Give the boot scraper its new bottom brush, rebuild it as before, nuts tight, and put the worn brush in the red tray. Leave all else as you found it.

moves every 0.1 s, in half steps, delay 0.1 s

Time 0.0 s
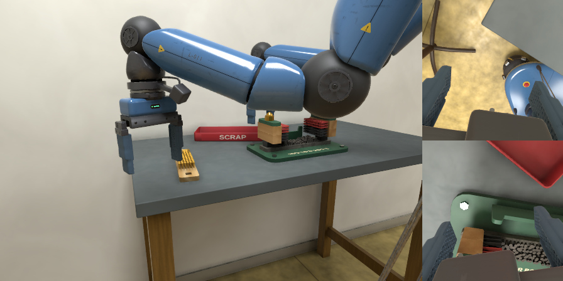C512 R544535484500600500577500564094e609482439 L470535373500600500577500564094e543497348

hold
E490502
E469506
E446510
E437511
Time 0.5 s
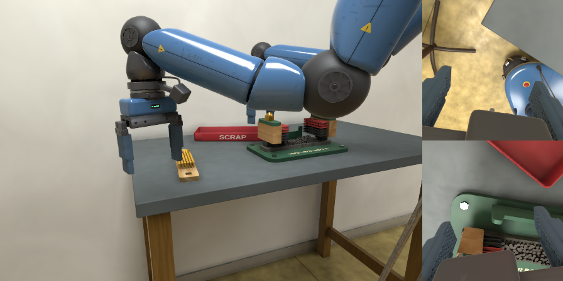C512 R544535484500600500577500564094e609482439 L470535373500600500577500564094e543497348

E450509
hold
hold
hold
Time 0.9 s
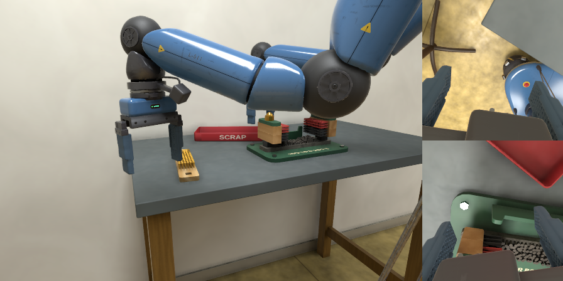C512 R544535484500600500577500564094e609482439 L470535373500600500577500564094e543497348

hold
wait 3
R500494500e500494500 L500494500e500494500
R500480500e500480500 L500480500e500480500
R500462500e500466500 L500462500e500466500
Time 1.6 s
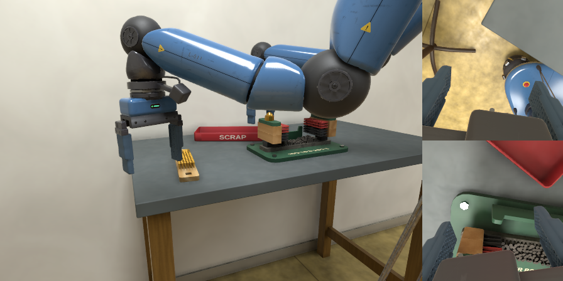C512 R544534484500600500577500564094e609480439 L470534373500600500577500564094e543495348

R501452498e500460500 L501452498e499460502
R501448498e500460500 L501448498e499458502
R501456498e500460500 L501456498e500460500
R500462500e500460500 L500462500e500460500
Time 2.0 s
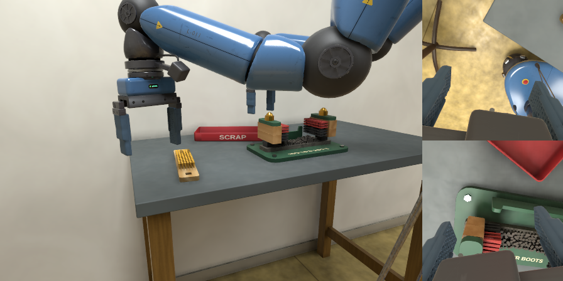C512 R544523484500600500577500564094e609471439 L470523373500600500577500564094e542486348

R500464500e500460500 L500466500e501460498
R500472500e501460498 L500472500e504460498
hold
hold
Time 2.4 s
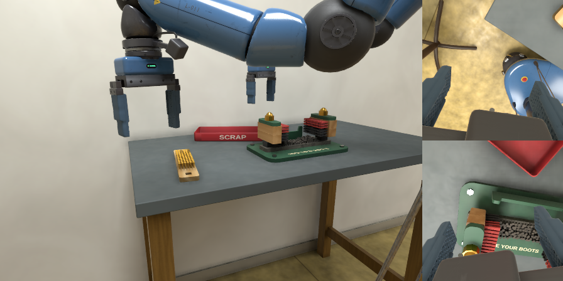C512 R544516484500600500577500564094e609463439 L470516373500600500577500564094e543478348

hold
R499496502 L499496502
hold
B500500499
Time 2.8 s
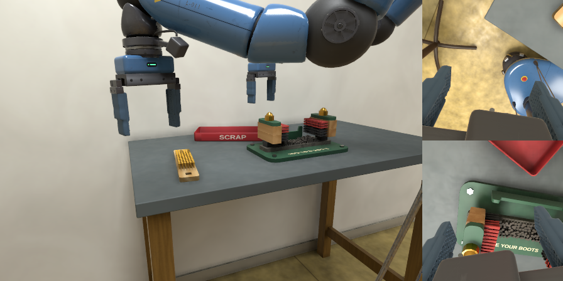C512 R544517484500600500577500564094e609464439 L470517373500600500577500564094e543479348

B502503491
B505508476
B509513459
B512516446
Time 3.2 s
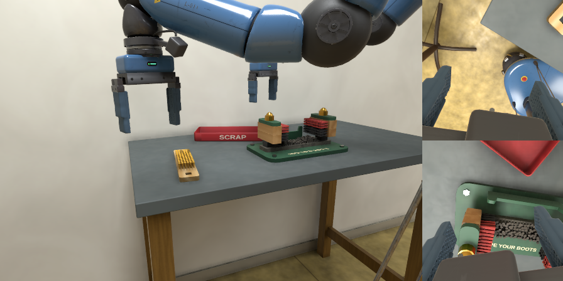C512 R548516488500600500580500560094e611464440 L469516381500600500580500560094e539479354

B514519438
B514520435
B514519437
B513517443
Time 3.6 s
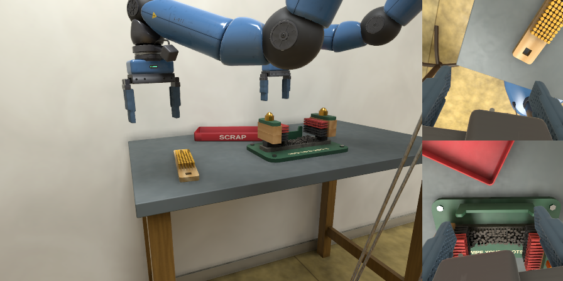C512 R563517501500600500590500544094e617464441 L465517411500600500590500544094e529479371

B510513454
B506509469
B502504486
hold
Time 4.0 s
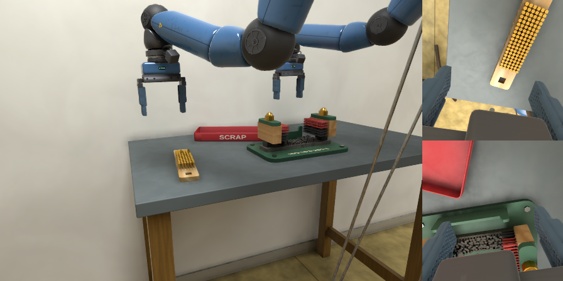C512 R575517508500600500595500532094e621464442 L467517431500600500595500533094e526479381

hold
hold
hold
hold
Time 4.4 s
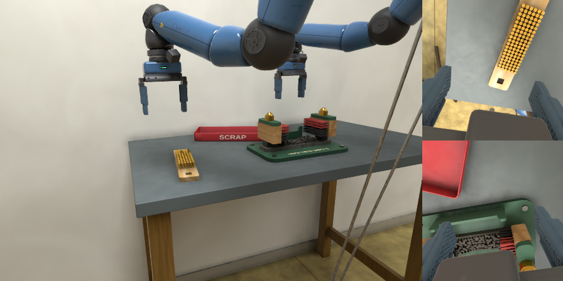C512 R576516507500600500595500532094e621464442 L467516430500600500595500533094e526479380

R503500497500504500460 L513500506500504500460
R508500488500512500460 L532500513500512500460
R516500478499520502460 L559500520499520502460
R523498470501526503500 L581498528501528503500
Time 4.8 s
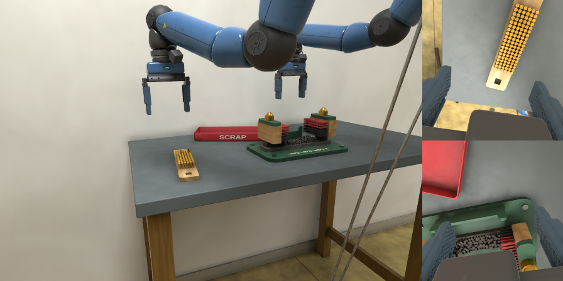C512 R577517506500600500596500526087e623466439 L472517432500600500596500527094e530480380

R527498465502530501465 L592498533502532501500
R527500465500534500500 L593498536500532500467
R524500466499534502500 L593500536500532500500
R524500466501532503500 L591500537502532501500
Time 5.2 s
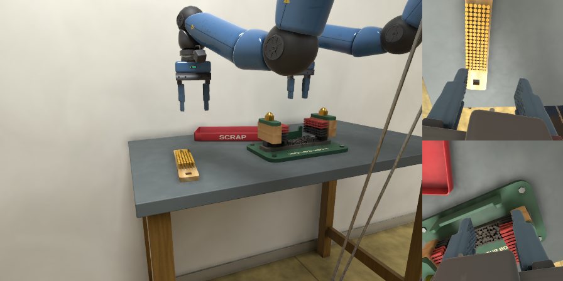C512 R582516498499600501600501503045e628472432 L492516440498600500600502503046e539482378

R525500464502532501500 L593500538502534501500
R527500465500534500500 L593500536502534501500
R527500465499534502500 L594500534502532501500
R527500465501532503500 L595500537503532499500
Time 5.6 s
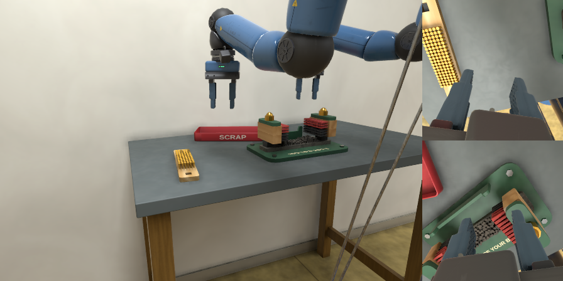C512 R588516490498600502597502477045e633477424 L513517448497600502597503478046e545483377

R525500464502532501500 L595498539503534499500
R524500466500534500500 L593498538502534501500
R524500468500532500500 L589500537502532501500
R523500470502528501500 L584500533503530499500
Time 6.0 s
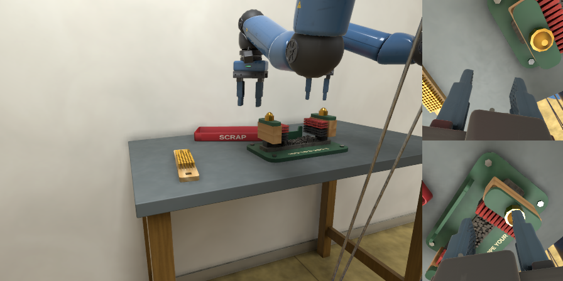C512 R593516483498600504588504453045e638481416 L533516456497600504588505454046e549483379

R518500477502522501500 L564500524501522498500
R511500485500514500500 L541500516501514498500
R504500493500506500500 L518500508
hold
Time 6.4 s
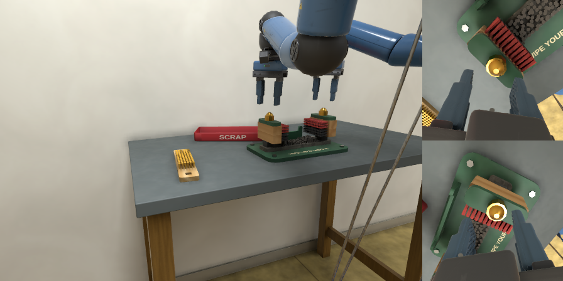C512 R597516478498600505581505441045e641482412 L546517461498600505581504441046e551482382

hold
L500498500
L500500500500502500500
R501506498498504499500 L500506500498504499500
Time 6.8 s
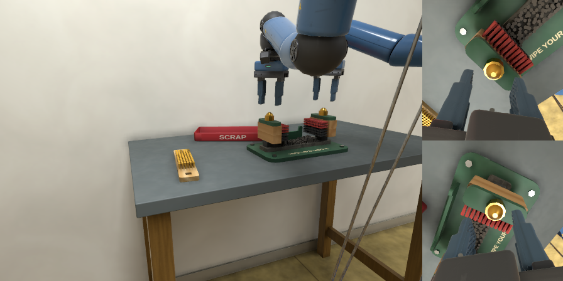C512 R597517478498600505581505441045e641482412 L546517461499600505581504441046e551482382

R499514497496508499500 L501514498496506499500
R499526497492514497500 L499526497494514498500
R499534497492518497500 L499536497492520497500
R499536497496520499500 L498536499496520499500
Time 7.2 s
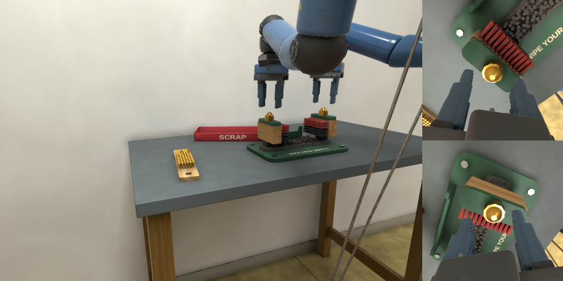C512 R597521478500600501576501435045e640482413 L546521461500600501575501434046e550482383

R499532497498518499500 L500532500500518500500
R501524498500514500500 L501524498499514502500
R501516498500512500500 L501516498500510500500
R501508498 L500508500500506500500
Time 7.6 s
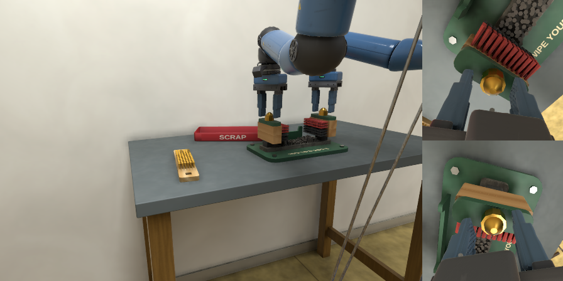C512 R597527478501600500567500426045e641482413 L546527461500600500567500426046e550482382

L500502500
R499500502
R500500500500500500470 L500498500500500500470
hold
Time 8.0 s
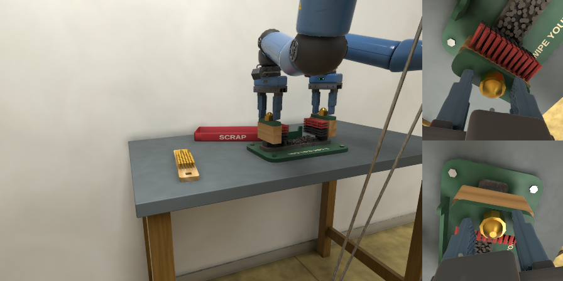C512 R596528478501600500565499424045e641482413 L546528461500600500565500424046e551482382

hold
hold
L500500500
hold
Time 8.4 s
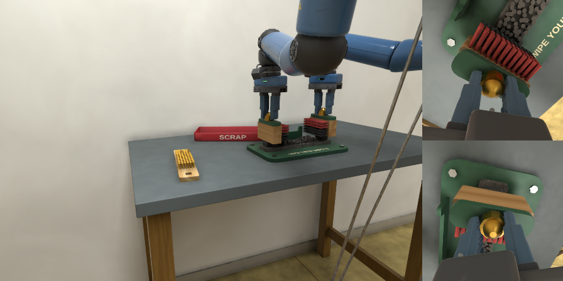C512 R596528477501600500565499424027e641482413 L546528461500600500565500424027e551482382

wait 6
R501498498500454500500 L500500500500456500500
R501498498500406500500 L500500500500410500500
R501498498500390500500 L500500500500396500500
R500498500500390500500 L500500500502396501500
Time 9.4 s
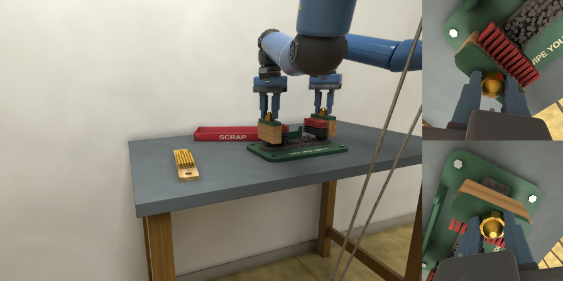C512 R597528477501600500592499460027e641482412 L546528461500600500591500459027e550482382

R500500500500390500500 L500500500502394501500
R500500500500390500500 L500500500500394500500
R500500500500390500500 L500500500500396500500
R500500500498390499500 L500502500500396500500
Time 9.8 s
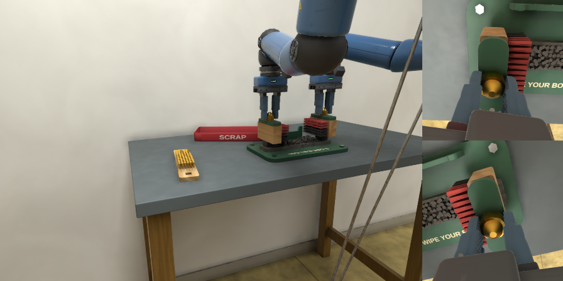C512 R597528477500600500595500532027e641482412 L546528461500600500596500527027e551482382

R500500500498390499500 L500502500500394500500
R498500499498392499500 L500502500500394500500
R499500497498392499500 L498502499500396500500
R499500497498390499500 L498502499500396500500
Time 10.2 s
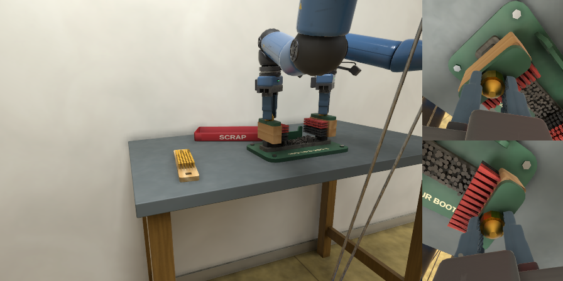C512 R597528478500600500531500595027e641482412 L546528461500600500539500592027e550482382

R499500497498390499500 L498502499500394500500
R499500497498390499500 L498502499500394500500
R499500497498390499500 L498502499500394500500
R499500497498390499500 L498502499500396500500
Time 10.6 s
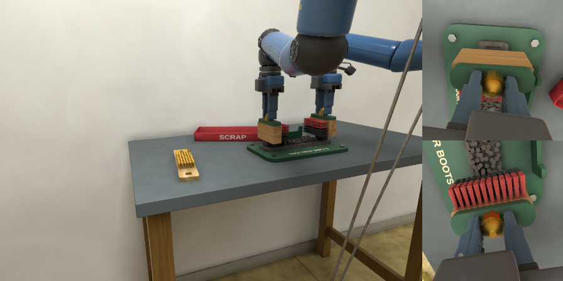C512 R597528478500600500450500586027e641482412 L546528461500600500461500592027e550482382

R499500497498390499500 L498502499500396500500
R499500497498392499500 L498502499500398500500
R499500496498408499500 L498502499500412500500
R499502496500428500510 L499502497500432500510
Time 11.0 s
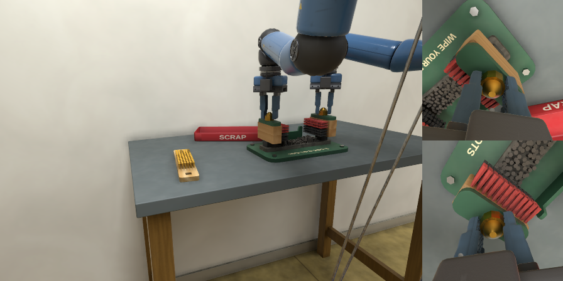C512 R597528478500600500403500523027e641482412 L546528461500600500408500539027e550482382

R499502496501460498500 L499502497500460500500
R499502496499486497500
R501502496498498499500
hold
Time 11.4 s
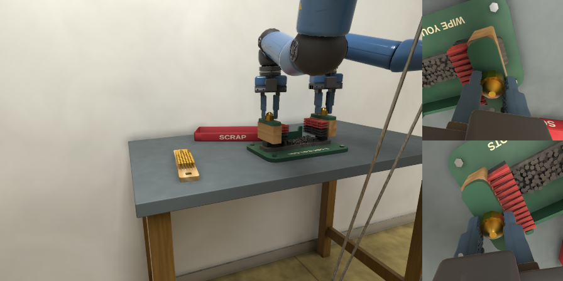C512 R597528477500600500400500497037e641482412 L546528461500600500401500515027e550482382

R500498500
hold
L500500500
hold
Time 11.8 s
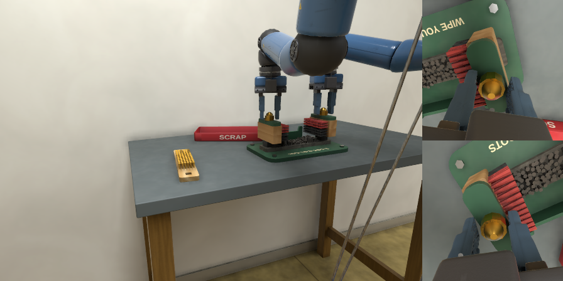C512 R597528477500600500400500498037e641482412 L546528460500600500401500515037e550482382

R500500500
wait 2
R500500500500546500500 L500500500500546500500
R500500500500592500500 L500500500500592500500
R500498500500608500500 L500500500500608500500
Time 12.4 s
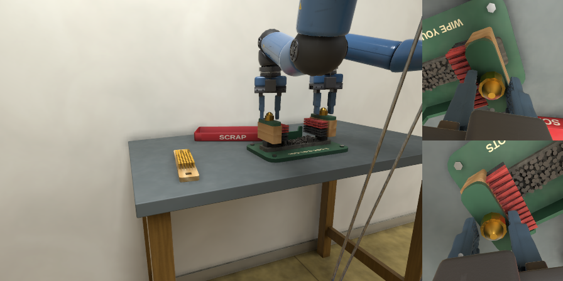C512 R597528477500600500402500522037e641482412 L546528461500600500408500538037e551482382

R500498500500610500500 L500500500500610500500
R500500500500610500500 L500500500500610500500
R501500498500610500500 L501498498500610500500
R501500498500610500500 L501498498500610500500
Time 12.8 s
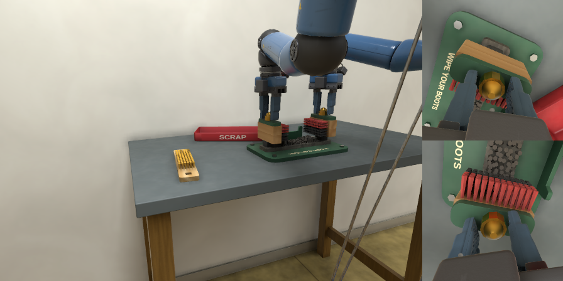C512 R597528477500600500451500587037e641482412 L546528461500600500466500594037e551482382

R500500500501608498500 L500500500500608500500
R500500500501610498500 L500500500500610500500
R500498500500610500500 L500500500500610500500
R500500500500610500500 L500500500500610500500
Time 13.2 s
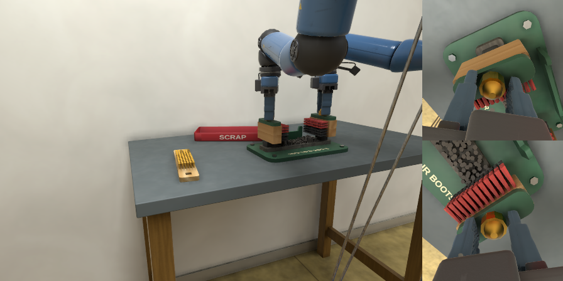C512 R597528477501600500532500595037e641482412 L546528461500600500548500588037e551482382

R500500500500610500500 L500500500500610500500
R500500500500608500500 L500498500500608500500
R500498500500610500500 L500498500500608500500
R501498498500610500500 L500500500500610500500
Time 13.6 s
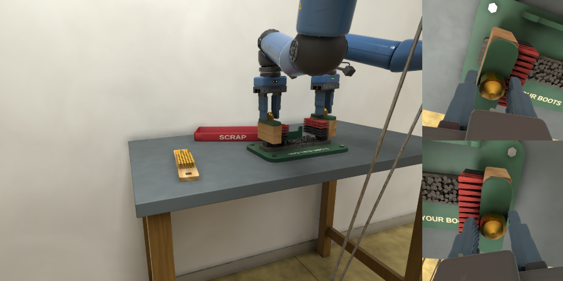C512 R597528477501600500591500540037e641482413 L546528461500600500597500524037e550482382

R501500498502610501500 L501500498499610502500
R500500500502610501500 L501500498499610502500
R500500500500608500500 L500500500500610500500
R500500500500608500500 L500500500500610500500
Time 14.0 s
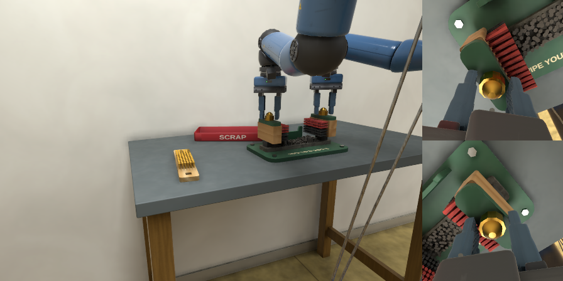C512 R597528477500600500591500459037e641482412 L546528460500600500583500444037e551482382

R500500500500610500500 L500500500500610500500
R500498500500610500500 L500500500500610500500
R500498500500610500500 L500498500500608500500
R500500500500610500500 L500498500500608500500
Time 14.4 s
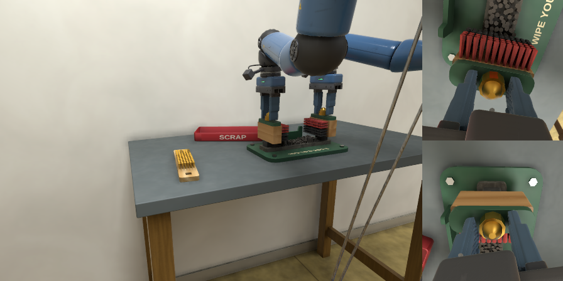C512 R597528477500600500531500405037e641482412 L546528461500600500514500401037e551482382

R500500500500610500500 L500500500500610500500
R500500500502610501500 L501500498500610500500
R501500498502602501479 L501500498500604500479
R501500498500570500500 L500500500500570500500
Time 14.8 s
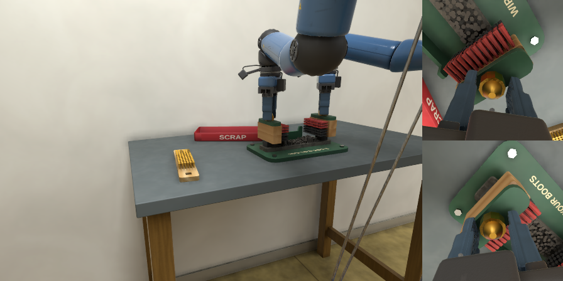C512 R597528477500600500451500413037e641482412 L546528461500600500437500423037e551482382

R500498500500534500500 L500500500500534500500
R500498500500512500500 L500498500500512500500
hold
hold
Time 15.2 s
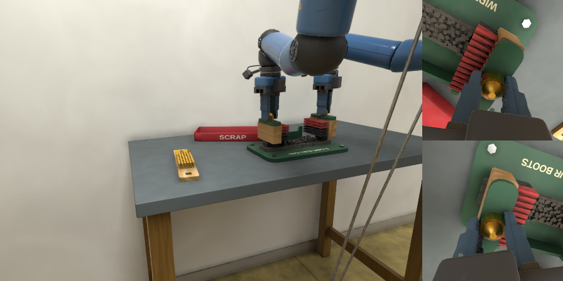C512 R597528477500600500431500428027e641482412 L546528461500600500419500441027e551482382

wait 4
L501498498
hold
hold
R498500499500454500500 L501498498500454500500
R498500499500408500500 L501498498500408500500
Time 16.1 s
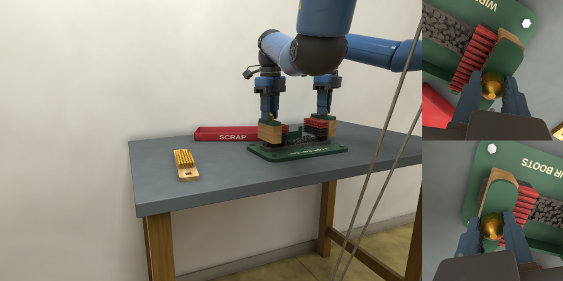C512 R597528477500600500441500419027e641482412 L546528461500600500428500430027e551482382

R498500499500390500500 L501498498500392500500
R499500497500388500500 L501498498500390500500
R499500497500390500500 L501498498500388500500
R499500497500390500500 L501498498500390500500
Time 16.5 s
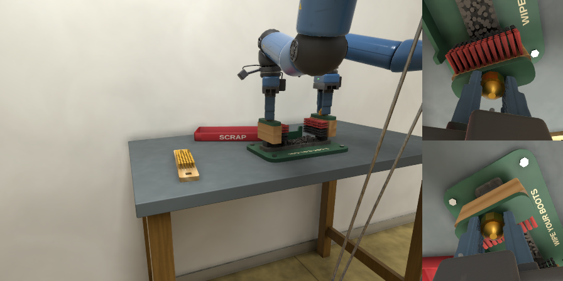C512 R597528478500600500520500402027e641482412 L546528461500600500504500400027e551482382

R499500497500390500500 L501498498500390500500
R499500497500388500500 L501498498500390500500
R499500497500388500500 L501498498500390500500
R499500496500390500500 L501498498500390500500
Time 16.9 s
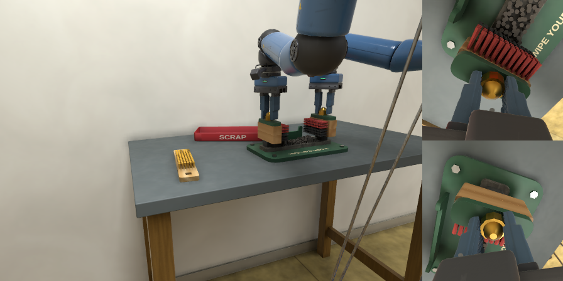C512 R597528478500600500586500449027e641482412 L546528461500600500577500436027e551482382

R499500496500390500500 L501498498500390500500
R499500496500388500500 L501498498500390500500
R499500496500388500500 L501498498500392500500
R501500496500390500500 L501498498500392500500
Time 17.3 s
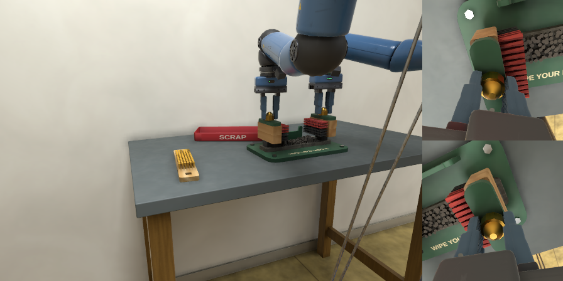C512 R597528478500600500595500530027e641482412 L546528461500600500599500513027e551482382

R501500496500390500500 L501498498500390500500
R501500496500388500500 L501498498500390500500
R501500496500388500500 L501498498500390500500
R501500496500390500500 L501498498500390500500
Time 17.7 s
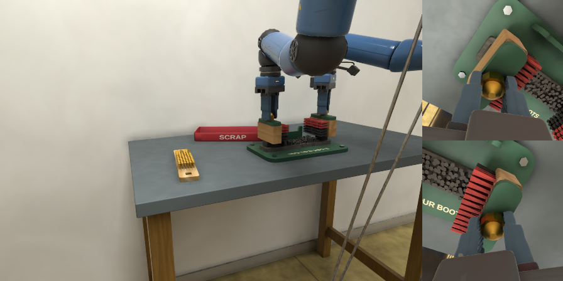C512 R596528478500600500541500591027e641482412 L546528461500600500556500583027e551482382

R503500497500390500500 L501498498500390500500
R503500497500390500500 L501498498500390500500
R503500499500390500500 L501498498500390500500
R503500499500390500500 L501498498500390500500
